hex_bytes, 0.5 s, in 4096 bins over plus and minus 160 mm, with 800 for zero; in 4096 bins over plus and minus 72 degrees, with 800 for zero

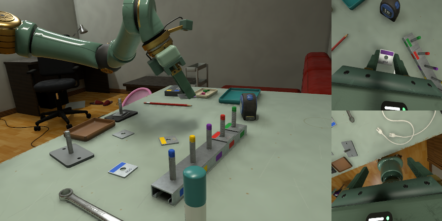R -379 32 332, 0 100 0, -62 0 -79, 110. L 46 145 601, 48 87 10, 18 2 -98, 39. Camera 241, -2 31 95, 100 6 0

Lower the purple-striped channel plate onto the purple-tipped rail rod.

8007FF80080080080000075BD527B2633804B1CFF4
